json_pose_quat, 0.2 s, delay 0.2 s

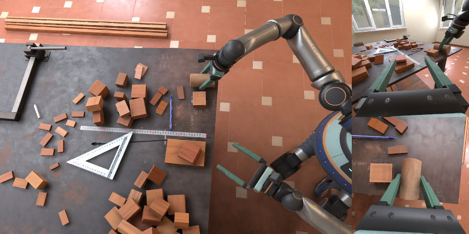R 333 -602 26, 32 -30 -90, -68 -74 0, 51. L 473 -307 86, 25 -97 -6, -97 -25 0, 80. Camera 661 -212 978, -15 -33 -93, -78 62 -10
{"right": {"position": [0.333, -0.602, 0.026], "rotation": [0.082, 0.908, -0.353, 0.209], "gripper": 0.051}, "left": {"position": [0.473, -0.307, 0.086], "rotation": [0.421, 0.575, -0.445, 0.542], "gripper": 0.080}}

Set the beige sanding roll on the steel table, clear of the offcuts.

{"right": {"position": [0.341, -0.632, 0.061], "rotation": [0.083, 0.908, -0.352, 0.211], "gripper": 0.041}}
